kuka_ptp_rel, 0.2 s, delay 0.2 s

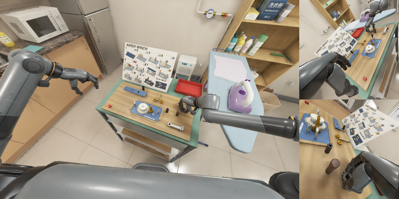R joints 49 79 -86 120 30 -28 56, 511 -196 31, 0 1 -100, 86 51 0, 30, tips 16 20 124, 25 64 125, 6 68 124, -13 42 57. L joints -4 61 22 126 87 -85 -18, 460 353 233, 0 0 -100, -71 71 0, 62, tips 17 -7 124, 27 -86 125, 6 -86 125, -13 -40 67. Torso joints 725. Camera 125 6 613, 61 5 -79, 8 -100 0

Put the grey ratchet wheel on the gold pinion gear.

R: PTP_REL {A1 4.13, A2 2.16, A3 -1.90, A4 2.37, A5 3.05, A6 -0.53, A7 -0.54}
R: GRIP(14.7)
L: PTP_REL {A1 -0.16, A2 -0.14, A3 -0.20, A4 -0.05, A5 -0.23, A6 0.21, A7 -0.19}
L: GRIP(62.7)
SET_torso({t1 2.2})
